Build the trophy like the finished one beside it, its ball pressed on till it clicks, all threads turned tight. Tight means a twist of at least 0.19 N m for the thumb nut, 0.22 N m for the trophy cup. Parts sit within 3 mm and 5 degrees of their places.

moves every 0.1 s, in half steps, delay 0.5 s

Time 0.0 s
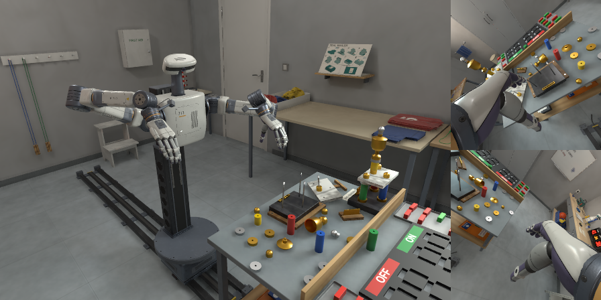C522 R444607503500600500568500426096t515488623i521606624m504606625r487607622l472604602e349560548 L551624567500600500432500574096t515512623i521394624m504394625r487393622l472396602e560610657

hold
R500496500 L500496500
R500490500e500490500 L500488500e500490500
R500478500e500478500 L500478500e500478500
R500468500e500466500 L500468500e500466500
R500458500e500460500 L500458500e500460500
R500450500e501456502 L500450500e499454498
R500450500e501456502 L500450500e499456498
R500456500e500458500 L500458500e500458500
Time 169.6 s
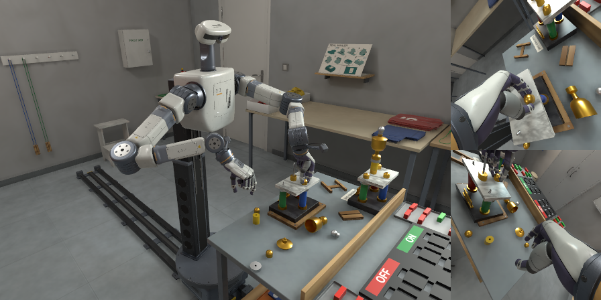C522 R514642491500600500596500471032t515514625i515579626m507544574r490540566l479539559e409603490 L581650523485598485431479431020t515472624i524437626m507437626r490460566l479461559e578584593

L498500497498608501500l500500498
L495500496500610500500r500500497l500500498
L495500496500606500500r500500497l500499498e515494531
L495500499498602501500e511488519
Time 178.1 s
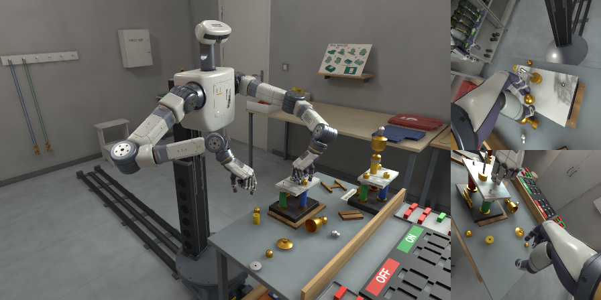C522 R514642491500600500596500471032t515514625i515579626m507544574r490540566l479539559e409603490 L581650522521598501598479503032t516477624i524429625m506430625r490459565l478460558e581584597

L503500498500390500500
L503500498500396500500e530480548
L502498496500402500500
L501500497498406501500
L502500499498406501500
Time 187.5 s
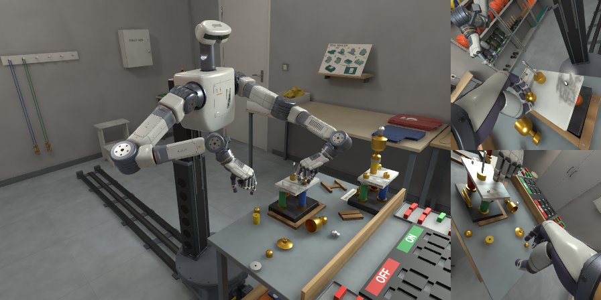C522 R514642491500600500596500471032t515514625i515579626m507544574r490540566l479539559e409603490 L582651522489599499599511506015t518467623i523432625m505442622r489457556l478458551e566586582

L497496499499474503500t499500501r500500504l501502504
L498498501498474501500r500500502l501502503
L499500503500464500500t499497500i500501500m500501500r500501503l501501504
L500502504500438500500t501486497i500507499m499506498r500501501l501500501
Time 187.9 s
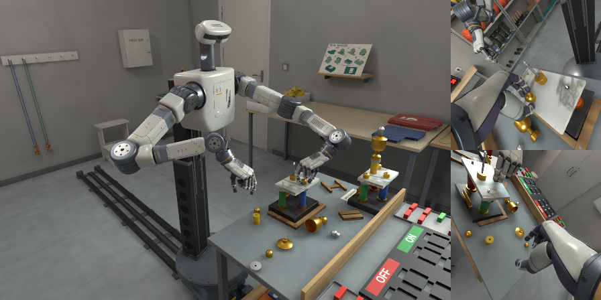C522 R514642491500600500596500471032t515514625i515579626m507544574r490540566l479539559e409603490 L582651523489599498598512516029t517475623i523427625m506433623r490458558l478459552e577588593

L500502504500418500500t500494500i500505500m500505500r500501502l500500502e547508607
L498500504498440501500t500497500i500504500m500504500
L496500500498476501500t501504501i500499500m500503501
Lt501503500m500504500
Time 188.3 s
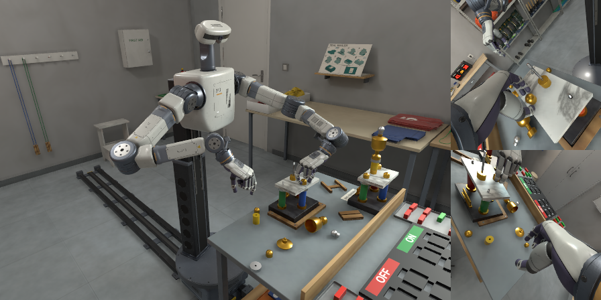C522 R514642491500600500596500471032t515514625i515579626m507544574r490540566l479539559e409603490 L581650522488599496593512534032t515477625i523430625m507430625r490459563l478461557e583591603

Li500498500m500505500
Lm500505500
Lm500505500
Lt500498500m500501500
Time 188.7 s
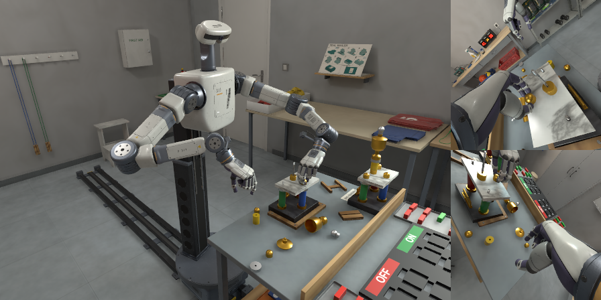C522 R514642492500600500596500471032t515514625i515579626m507544574r490540566l479539559e409603490 L581650523492599491568512572022t514471624i524433625m506435625r490460566l478461559e591592621

Lt501485497i499506499m500506497r500500498l501499499
Lt501480495i499509498m499508496r500500497l501499497
L501500502500502500500t501482495
L500500500500526500500t501480493i499508498m499510495r500500497l501500497
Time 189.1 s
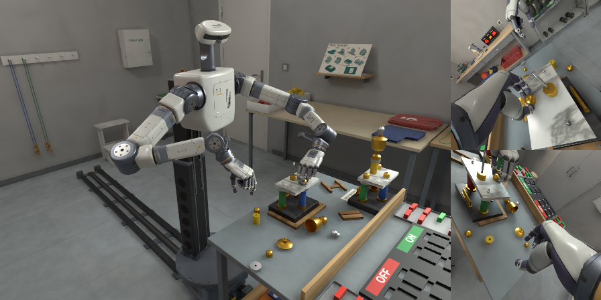C522 R514642491500600500596500471032t515514625i515579626m507544574r490540566l479539559e409603490 L581651523492599491567512573024t515475624i524432625m506440625r490460566l478461560e591592621

L499500498500554500500t502478492i499510497m500512494r500500497l501500498
L498500497500568500500t501477491i499512496m500513493l501500498
L496500498500570500500t500474489i498515495m500514493r500500497l500500498
L496498500501560502500t500471487i498517494m500513493l500500498
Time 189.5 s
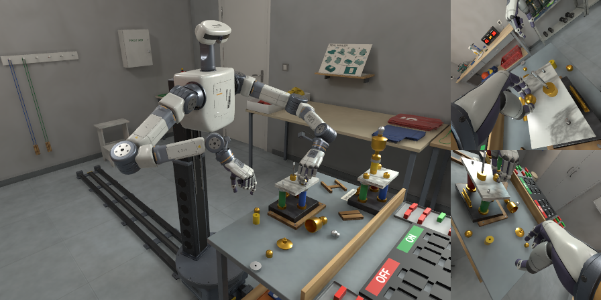C522 R514642491500600500596500471032t515514625i515579626m507544574r490540566l479539559e409603490 L581651523492599491567512573019t516472624i523435625m506441625r490460565l479461559e591592621

L495498503501546502500t501469486i498519493m500512494r500499497l500500498
L496498505500540500500l500499498
L497496506500536500500m499509495r500499498
L496496509500524500500t497469485r500499498l500499499
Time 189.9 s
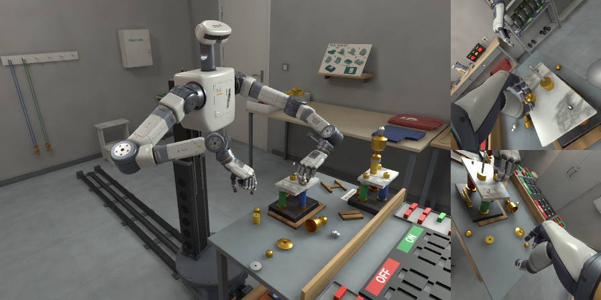C522 R514642491500600500596500471032t515514625i515579626m507544574r490540566l479539559e409603490 L582651522490599494586512549015t518468623i523434625m506443624r490460561l479460555e587593610

Lm499507496l500499499
hold
Lt496469485m500505497r500498499l500499499
Lt496476490i498515495m500504498r500499500
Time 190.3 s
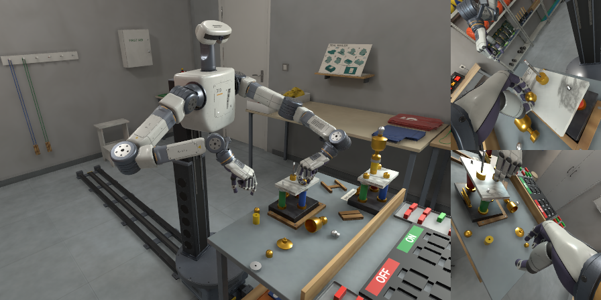C522 R514642491500600500596500471032t515514625i515579626m507544574r490540566l479539559e409603490 L581651521487599498598513515011t520467623i523435625m506447623r490460558l479460553e575589592

Lt498492498i499506499m500502499
Lt500501500i500499500m500499500r500501500l500501501
Lt500503500i501497500m500497500r500501500
L498494508t500504500i501495500m500495500
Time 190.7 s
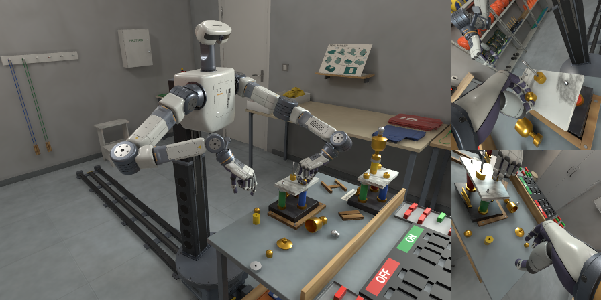C522 R514642491500600500596500471032t515514625i515579626m507544574r490540566l479539559e409603490 L581651522487599499599513505011t520467623i523434625m505448622r490459557l478459551e569587585

L498474508t497509500i500490500m501481501r500501504l501502502
L497452506502498499500t495510501i500494500m501476502l501501505
L490438506501488497500t495507501i500499500m502481502r500501507l501501505e564480560
L480434502502482499500t497502500i500503500m501495501e562478568
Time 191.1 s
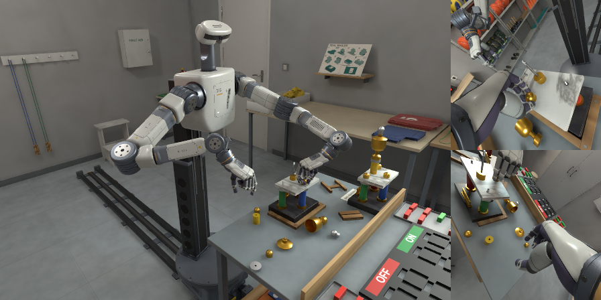C522 R514642491500600500596500471032t515514625i515579626m507544574r490540566l479539559e409603490 L581651522487599499599513505013t520469624i523434625m505448623r490458556l478458551e569587585

L471440505502474499500t499497500i501500500m500499501r500500505l500500504e559482567
L455450502502460499500t500486498i500503499m500505499r500500502l500500502
L439458507503448498500t500498500i500501500m500501500r500500502l500500502
L428474511503440498500t501486497i499509499m500507498r500500499l501500499
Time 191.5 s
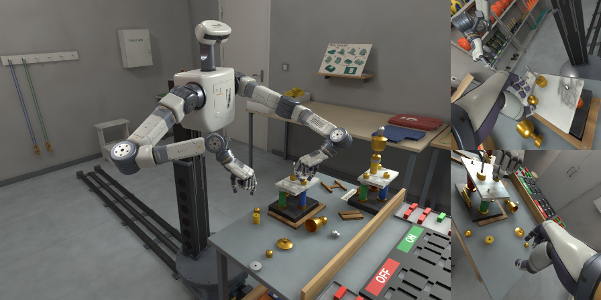C522 R514642491500600500596500471032t515514625i515579626m507544574r490540566l479539559e409603490 L581646523487599499599513505033t518477624i523425625m506432624r490459559l478461554e574586589

L421490511504434495500t500506501i500501501m500501501r500500501l501500501e534486572
L419506507505432497500e527476559
L420514504503434498500l500500501
L427524505502438496500
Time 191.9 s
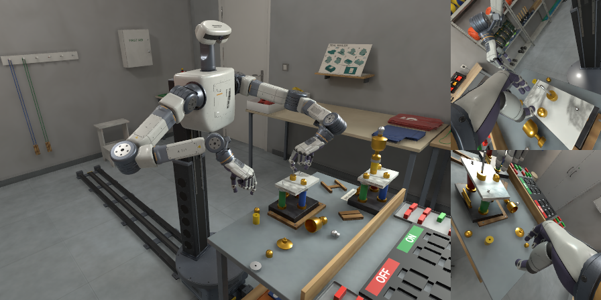C522 R514642491500600500596500471032t515514625i515579626m507544574r490540566l479539559e409603490 L574633523490599498596510525034t515476624i524427625m506426625r490460565l478461559e587582605

L432534506502442496500
L435542507503446498500e495508487
L437560506503448498500e485558481
L438586505503448498500
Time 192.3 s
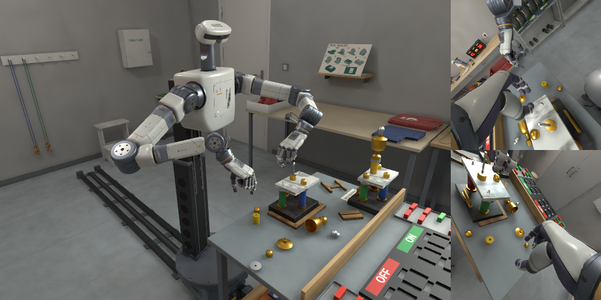C522 R514642491500600500596500471032t515514625i515579626m507544574r490540566l479539559e409603490 L558631525494600498575506566029t515474624i524431626m506429625r490460566l479461559e594579619

L450604501501456497500
L463614500499468498500
L479610500499480498500e463586496
L489604501502488499500e467568498
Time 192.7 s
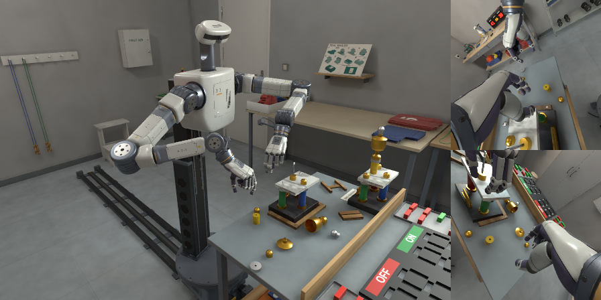C522 R514642491500600500596500471032t515514625i515579626m507544574r490540566l479539559e409603490 L546636526497600498546503589033t515477624i524429626m506429625r490460566l479461560e595575620

L496584500e473550501
L497560499499498498500e481534504
L500532500
L500514500
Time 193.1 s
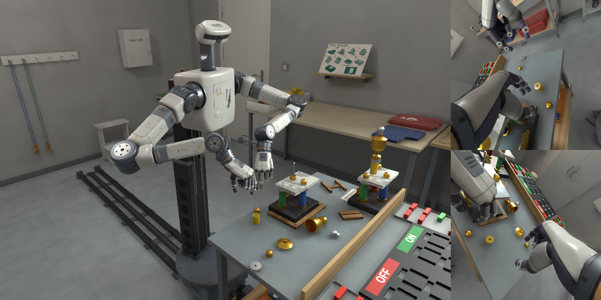C522 R514642491500600500596500471032t515514625i515579626m507544574r490540566l479539559e409603490 L533658527499600500512501599033t515478624i524429626m506429625r490460566l479461560e588596616

hold
hold
hold
hold
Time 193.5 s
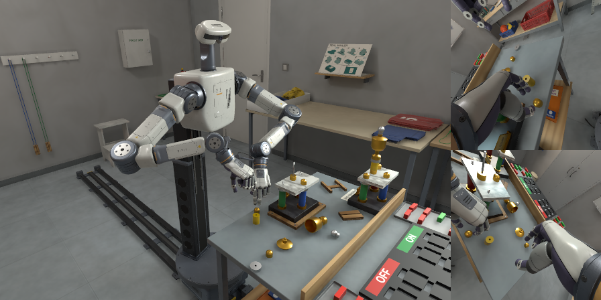C522 R514642491500600500596500471032t515514625i515579626m507544574r490540566l479539559e409603490 L531676527500600500506500600033t515478624i524429626m506429625r490460566l479461560e582607616

hold
L502498499
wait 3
L501520502
L501540502
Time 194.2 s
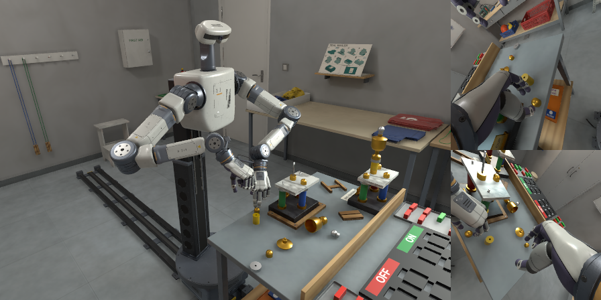C522 R514642491500600500596500471032t515514625i515579626m507544574r490540566l479539559e409603490 L531678527500600500506500600033t515478624i524429626m506429625r490460566l479461560e581608616

L498548501
L498542501t500494500i500507500m500505500
L500528500
L500512500i500507500m500505500
L500504500t500495500i500507500m500505500
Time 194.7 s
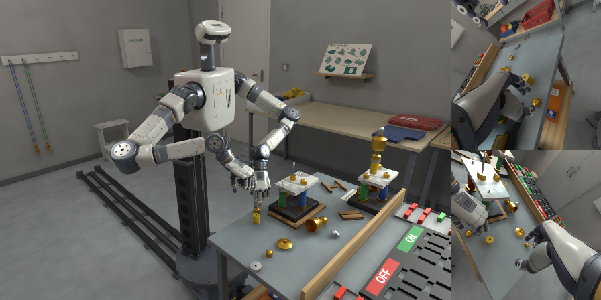C522 R514642491500600500596500471032t515514625i515579626m507544574r490540566l479539559e409603490 L531679527500600500506500600033t515478624i524429626m506429625r490460566l479461560e581608616

Lt500498500i500502500m500505500
Lt500501500m500505500
Lm500506500
Lt500496499i499505499m500501499
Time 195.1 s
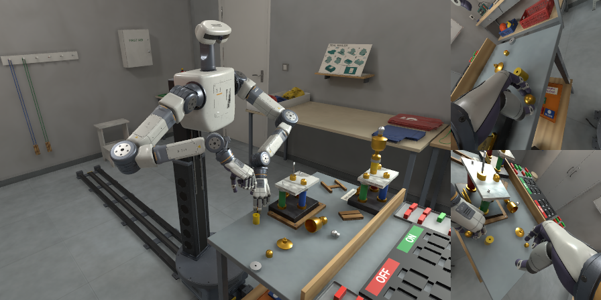C522 R514642491500600500596500471032t515514625i515579626m507544574r490540566l479539559e409603490 L531688527500600500506500600025t515474624i524434626m506432625r490460566l479461560e578613616

Lt501489497i499507498m500502498r500500498l500500499
Lt501486497i499507498m500502498r500500497l500500497
Ll501500497
L500488500i499507498r500500497
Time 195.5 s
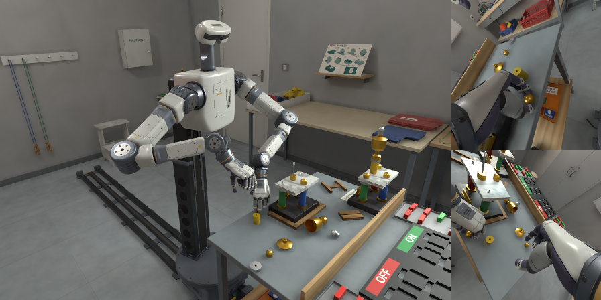C522 R514642491500600500596500471032t515514625i515579626m507544574r490540566l479539559e409603490 L531688527500600500506500600020t515473625i524437626m506438626r490460566l479461560e578613616

L500468500i499508498m499504499r500500497l501499498e512480498
L502442499500498500500t502488497l500500498e520468495
L504418500500496500500r500500497l500500498e528458496
L511402499500492500500i498509497m500504498l500500498e529452498
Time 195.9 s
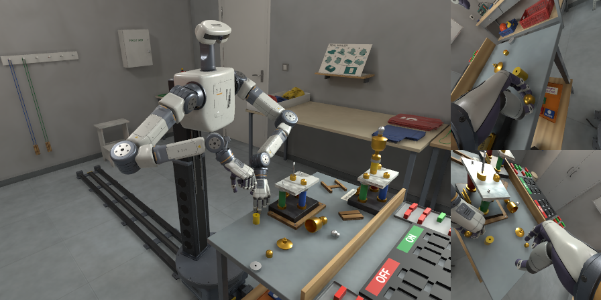C522 R514642491500600500596500471032t515514625i515579626m507544574r490540566l479539559e409603490 L531688527500600500506500600018t515472624i524438626m506439625r490460565l479461558e578613617

L520392498501486502500t502487497r499500497l500499498e529448498
L530392497501478502500t502486496i498510497m500505498l500499498e525450500
L545398495502466499500t502485496r500499498l500499498e522456501
L562414492502454499500e514466501
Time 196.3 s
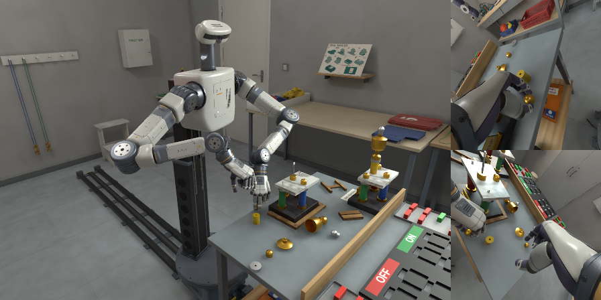C522 R514642491500600500596500471032t515514625i515579626m507544574r490540566l479539559e409603490 L531684527500600500506500600017t515471624i524438626m506439625r491460562l479460556e580610616

L576440491500444500500l500499499e509478500
L577460490500442500500r499499499l500499499
L570474490500448500500
L553486493500460500500
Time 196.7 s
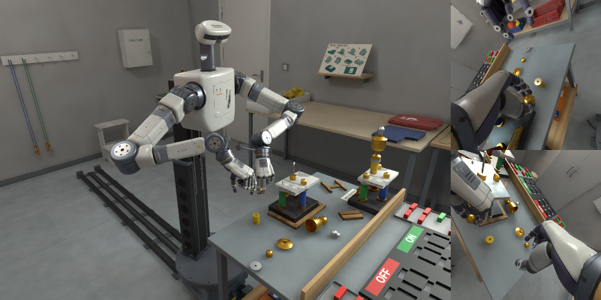C522 R514642491500600500596500471032t515514625i515579626m507544574r490540566l479539559e409603490 L535660527499600500495500600017t515471624i524438626m506440625r490460558l479460553e586600616

L535500496502474499500i498510496r500498499
L518506499502486499500
L506504499
hold
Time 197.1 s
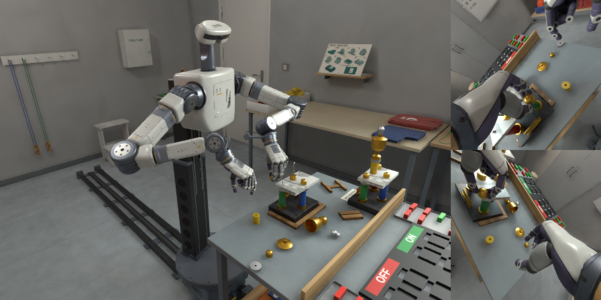C522 R514642491500600500596500471032t515514625i515579626m507544574r490540566l479539559e409603490 L550645525499600500458500591017t515471624i524438626m506440625r490459557l478459551e589594616

hold
L500500500
hold
L500504500501500497500
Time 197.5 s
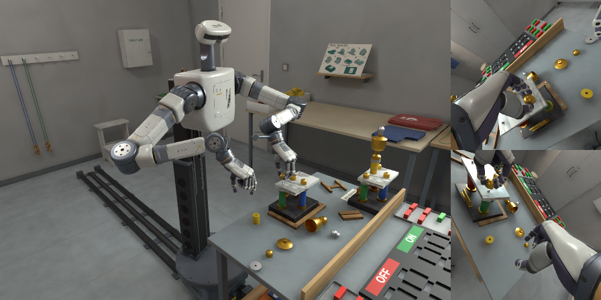C522 R514642491500600500596500471032t515514625i515579626m507544574r490540566l479539559e409603490 L558644524499600500440500580017t515471624i524438626m506440625r490458556l478458551e588595616

L499510498502498492500
L498514497502500492500
L498518497501500495500
L500520500
L501520502
L501514502500520500500e508494514
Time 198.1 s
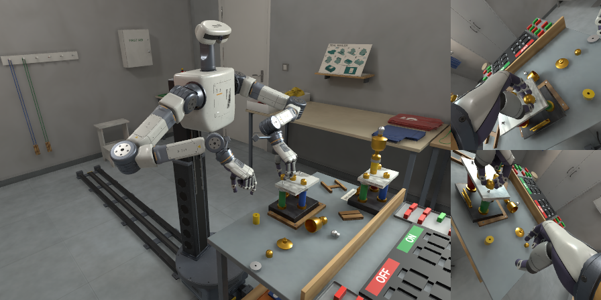C522 R514642491500600500596500471032t515514625i515579626m507544574r490540566l479539559e409603490 L559645524501600501439500579017t515471624i524438626m506440625r490457556l478458551e588595615

L500506500500554500500e523476533
L500502500501580502500
L500502500501590502500
L500502500500586500500e524452526
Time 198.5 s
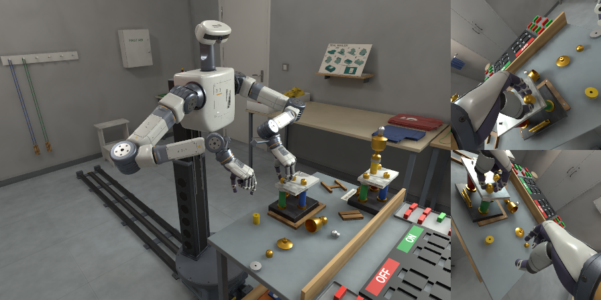C522 R514642491500600500596500471032t515514625i515579626m507544574r490540566l479539559e409603490 L559649524505600502439501579017t515471624i524438626m506440625r490457556l478458551e587596613

L498502501500580500500e519442510
L501502502500574500500e512440493
L501502502501570502500
L503502501500566500500
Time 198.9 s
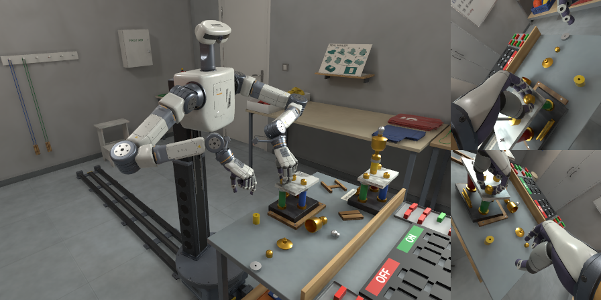C522 R514642491500600500596500471032t515514625i515579626m507544574r490540566l479539559e409603490 L559650524505600501469501595017t515471624i524438626m506440625r490457556l478458551e590593619

L503502501500570500500e490532490
L503502501500576500500
L501502502501580502500
L500502500501584502500
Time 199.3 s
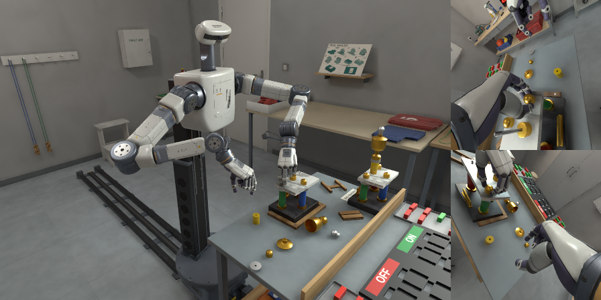C522 R514642491500600500596500471032t515514625i515579626m507544574r490540566l479539559e409603490 L559650524505600498533500594017t515471624i524438626m506440625r490457556l478458551e594581621

L500502500502590499500t500486496i498512497
L501502502502590499500
L501502502502592499500e451492415
L503502501502590499500
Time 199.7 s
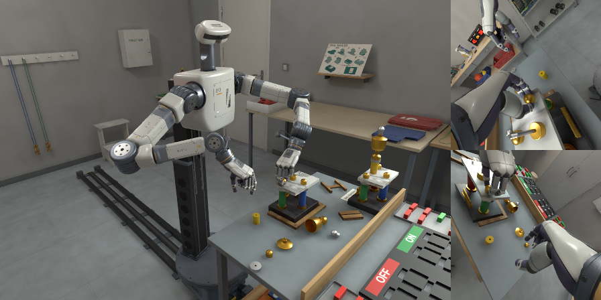C522 R514642491500600500596500471032t515514625i515579626m507544574r490540566l479539559e409603490 L559650524504600496571500570017t516470624i524437626m506440625r490457556l478458551e592584618

L502502499502590499500
L502502499501590497500
L503502501501590497500e431480427
L503502501501590497500
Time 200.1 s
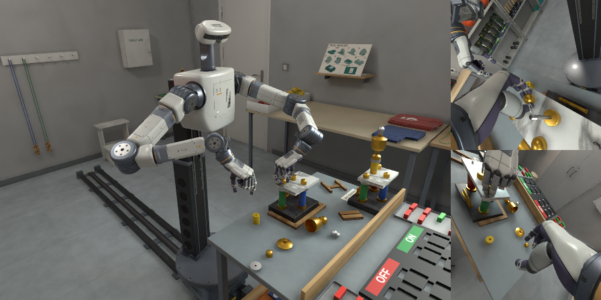C522 R514642491500600500596500471032t515514625i515579626m507544574r490540566l479539559e409603490 L559650523500600495599501515016t516470624i524437626m506439625r490457556l478458551e585589605

L502502499502572499500t501492498i499507498m500502499
L502500499502540499500t500499500i500501500m500501500
Lt500502500i500498500m500498500
L503502501499502498500t500504500i500496500m500496500
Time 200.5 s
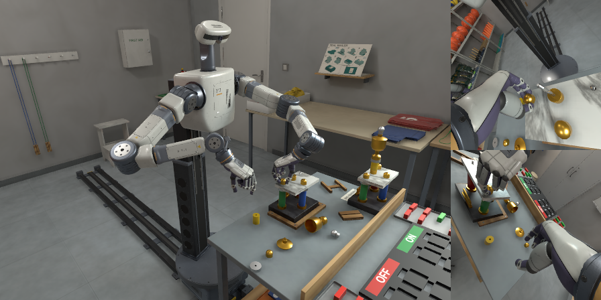C522 R514642491500600500596500471032t515514625i515579626m507544574r490540566l479539559e409603490 L558650524497600496583500445016t515470624i524438626m506439625r490457556l478458551e573586588

Lt500508500i500491499m500491500r500501502l500501501
Li499492499m500491500r500502504l500502504
Lt500503500i499496499m500494500r500501503l501503504
Lm500499500r500501506l501501505
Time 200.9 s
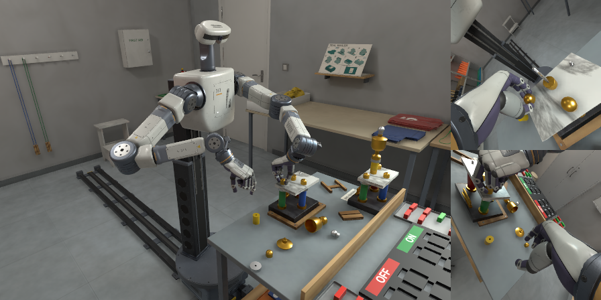C522 R514642491500600500596500471032t515514625i515579626m507544574r490540566l479539559e409603490 L558650524496600498554501416018t515471625i524437627m506439625r490457556l478458551e562584578

Lt500498500
Lt500499500i500501500l500500503
L500500500499496498500r500500502
L498498501495466491500r500500502l500500502
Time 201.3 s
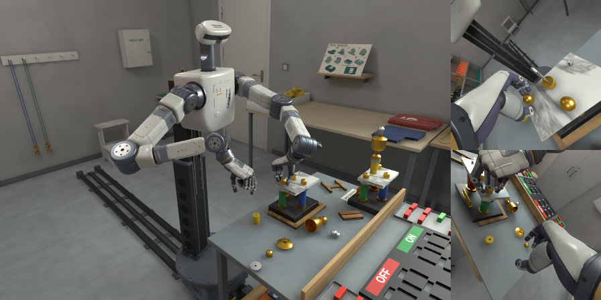C522 R514642491500600500596500471032t515514625i515579626m507544574r490540566l479539559e409603490 L559650524496600498554500416034t515478625i524428626m506430625r490459558l478460553e562584578

L498494501487428482500e577492562
L498496504486408476500r500500502
L496498505489406476500r500501501e567512572
L496500500496406484500
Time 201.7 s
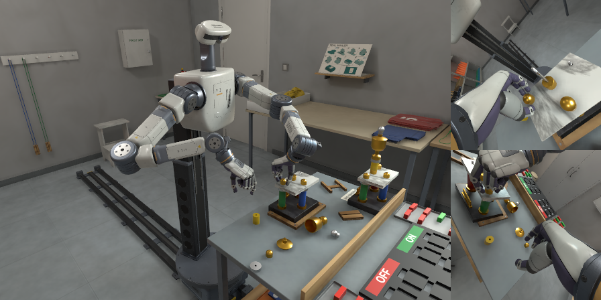C522 R514642491500600500596500471032t515514625i515579626m507544574r490540566l479539559e409603490 L559650524496600498554500416032t515477625i523429625m506430625r490459563l478461558e562584578

L495498496499404494500
L499498494499404498500
L501502497500404500500e532500548
L502500499500404500500
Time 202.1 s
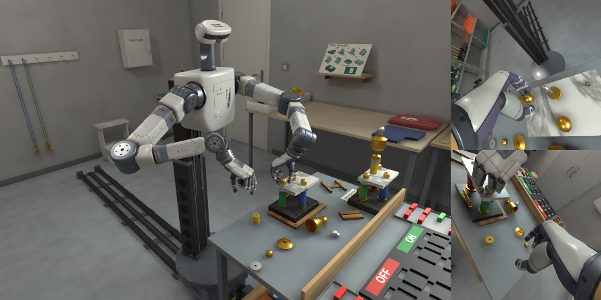C522 R514642491500600500596500471032t515514625i515579626m507544574r490540566l479539559e409603490 L559649524514599493587485453032t515477625i523429625m506430625r490459566l478461559e575583589

L502500499498404501500
L501500497498406501500
L502500496500406500500e519482529
L502500496500406500500
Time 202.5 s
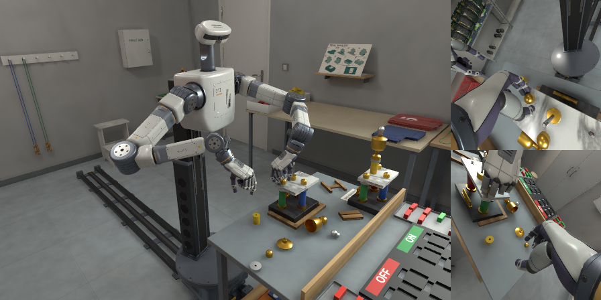C522 R514642491500600500596500471032t515514625i515579626m507544574r490540566l479539559e409603490 L558649523521598503597479511032t515477625i523429625m506430625r490460566l478461559e583586601

L502500499501404502500
L502500499501404502500
L504500500500404500500e499492494
L503500501500404500500
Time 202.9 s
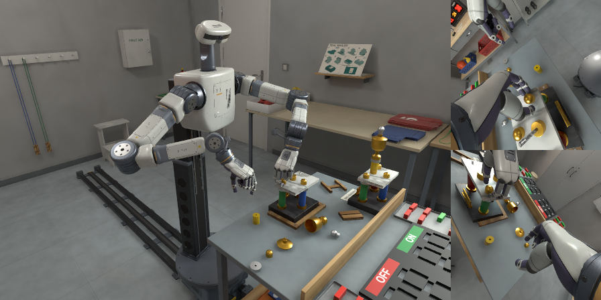C522 R514642491500600500596500471032t515514625i515579626m507544574r490540566l479539559e409603490 L559649523513598516561479577032t515477625i523429625m506430625r490460566l478461559e589585610

L502500499500404500500t500495500i500504500m501505500
L501502502500404500500t500494500
L503502501500410500500i500505500m500505500
L501502502500438500500t500499500i500505500m500505500e483512475
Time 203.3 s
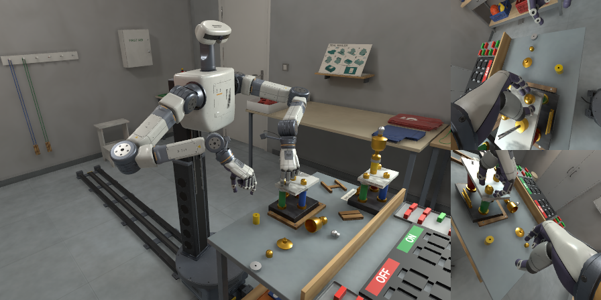C522 R514642491500600500596500471032t515514625i515579626m507544574r490540566l479539559e409603490 L559649523501598521506479598032t515477625i523429625m506430625r490460566l478461559e591582612

L502502499502480499500i500505500m500505500
L499502498502536499500i500505500m500506500
L496502498500582500500i500505500m500500499e518480524
L497502499500604500500t500497499i500501500m500502499
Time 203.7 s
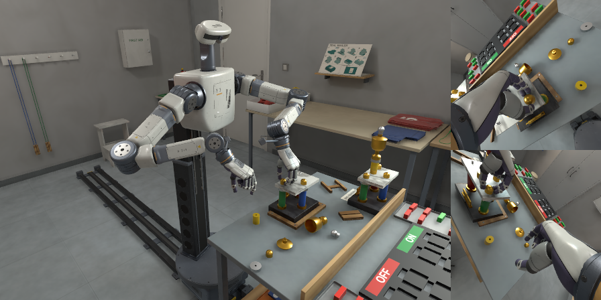C522 R514642491500600500596500471032t515514625i515579626m507544574r490540566l479539559e409603490 L559649524486598515435479573025t515473625i523433625m507434625r490460566l478461559e589584609

L496500500501610502500t500491498i500502499m500503498r500500499
L496500500501604502500t500486497i499505498m500506498r500500497l501500498
L496500500498598501500t500484496i499509497m499508497e506482506
L497500502498596501500r500500497l501499497
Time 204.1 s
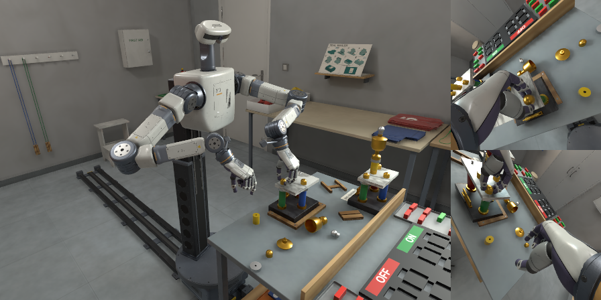C522 R514642491500600500596500471032t515514625i515579626m507544574r490540566l479539559e409603490 L559650523487598516436479574021t515474625i524438626m506438626r490460566l478461559e587585607

L497500502498594501500r500500497
L497500502501596502500i498509497l500500498
L498500504500600500500r500500497l500500498
L498500504500606500500
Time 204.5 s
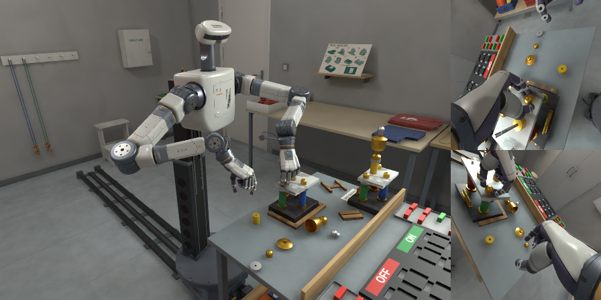C522 R514642491500600500596500471032t515514625i515579626m507544574r490540566l479539559e409603490 L559650523501598522505478598020t515472625i524437626m507438625r490460564l479460558e590581612

L499500505500608500500r500499497l500499498e471508454
L500500504500610500500
L501500506500612500500r500499498l500499498
L503500505500612500500e461490444
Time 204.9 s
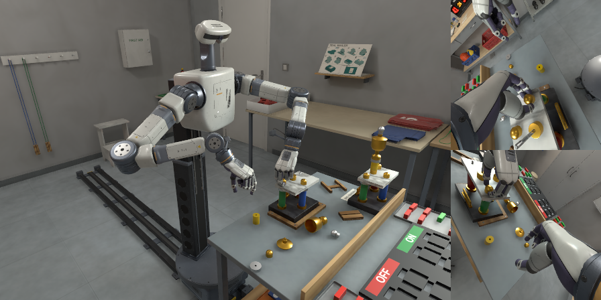C522 R514642491500600500596500471032t515514625i515579626m507544574r490540566l479539559e409603490 L558650523513598517560479577019t515472624i524437626m506438625r490460561l479460556e589582610

L505500504500610500500r500499498l500499498
L505500504499610498500
L505500504499610498500
L505500501500596500500t500491497i499506498m500505498
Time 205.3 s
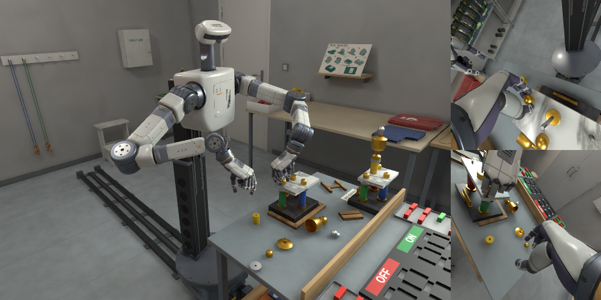C522 R514642491500600500596500471032t515514625i515579626m507544574r490540566l479539559e409603490 L558650524521598501598479503019t515472624i524437625m506438625r490459558l478459553e584584601

L504500500500556500500t500498500i500501500m500501500r500500501
L503500501499520498500t500502500i500498500m500498500l500500501
L502500499t500504500i500497500m500496500
L502500499t500506500i500493500m500492500l500501501
